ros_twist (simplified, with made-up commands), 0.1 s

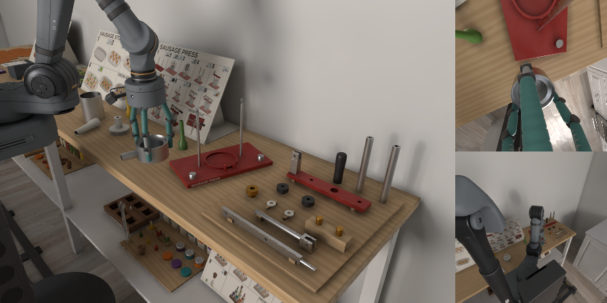R 318 -297 87, 0 0 -100, 27 -96 0, 89. Base. Camera -152 -1068 546, 62 62 -47, 71 -71 0

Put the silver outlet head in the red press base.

twist: {linear: {x: 0.000, y: 0.000, z: 0.000}, angular: {x: 0.00, y: 0.00, z: 0.00}}
gripper: {position: 0.079}
cmd_vel: {linear: {x: 0.000, y: -0.239}, angular: {z: 0.01}}
